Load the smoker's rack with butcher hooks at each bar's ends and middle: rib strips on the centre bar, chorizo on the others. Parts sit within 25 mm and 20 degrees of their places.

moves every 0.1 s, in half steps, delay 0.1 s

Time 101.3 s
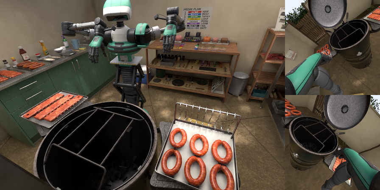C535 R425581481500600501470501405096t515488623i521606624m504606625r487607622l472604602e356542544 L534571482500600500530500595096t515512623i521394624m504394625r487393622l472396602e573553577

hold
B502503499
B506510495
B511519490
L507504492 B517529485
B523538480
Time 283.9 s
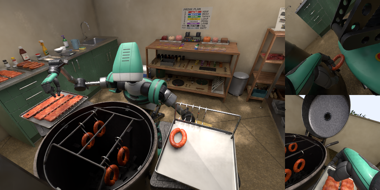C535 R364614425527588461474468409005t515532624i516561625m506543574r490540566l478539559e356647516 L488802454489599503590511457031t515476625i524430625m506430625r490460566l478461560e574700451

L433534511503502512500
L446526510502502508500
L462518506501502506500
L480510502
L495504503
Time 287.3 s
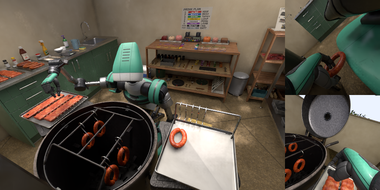C535 R363614425527588461474468409005t515532624i516561625m506543574r490540566l478539559e356648516 L472824456482598509584521449034t515478625i524429625m506428625r490460566l478461560e548719458

Lt500496500i500503500m500503500
Lt500493500i500505500m500505500
Li500505500m500505500
Lt500494500i500505500m500505500
Lt500495500i500501500m500505500
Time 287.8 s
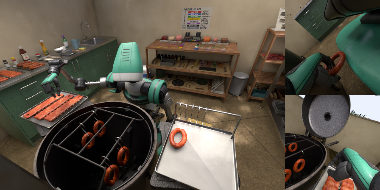C535 R363614425527588461474468409005t515532624i516561625m506543574r490540566l478539559e356648516 L472825456482598509584520449024t515472625i524433626m506433625r490460566l478461560e548719458

Lt500499500i500501500m500501500
Lt500493498i499504499m500503499r500500499l500500499
Lt501487496i499508498m500505497r500500497l501500497
Lt501482494i499510497m500508496
Lt501484494r500500497
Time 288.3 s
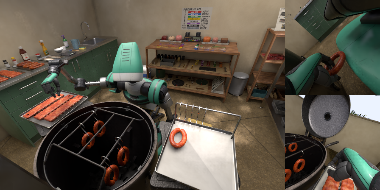C535 R363614425527588461474468409005t515532624i516561625m506543574r490540566l478539559e356648516 L472825456482598509584520449020t515470624i524434626m506435625r490460564l479461558e548719458

Lt501483494i499510497m499509497r500500497l501500497
hold
Lr500500497
Lt502483495r500500497l500500498
hold
L500498500m500508497r499499497l500500498
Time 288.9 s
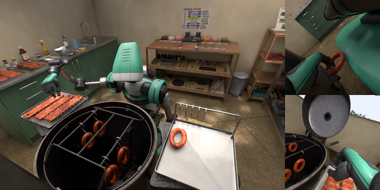C535 R363614425527588461474468409005t515532624i516561625m506543574r490540566l478539559e356648516 L472825456482598509584520449019t515469624i524435625m506435625r491460560l479461554e548719458

hold
L500498500
Lr500499499l500499499
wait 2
L500490500r500498499l500499499
L500480500
